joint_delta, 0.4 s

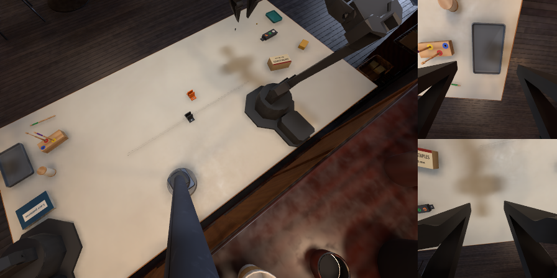R joints 3 -21 105 -2 96 9, 306 -464 1055, -1 -3 -100, 11 99 -3, 36. L joints 0 -4 100 0 85 2, 394 470 998, -1 1 -100, -3 100 1, 66. Camera -114 -32 1442, 30 -21 -93, -57 -82 0

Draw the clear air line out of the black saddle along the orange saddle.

R633473565504460798492
